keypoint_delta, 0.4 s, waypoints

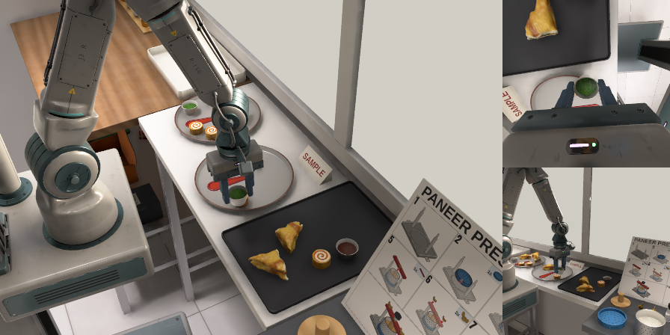R -67 831 874, 0 100 1, -92 0 -39, 44. Base. Camera 1768, -3 65 76, 100 5 0

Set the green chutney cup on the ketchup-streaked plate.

R485499532476500524526500476 B500500500
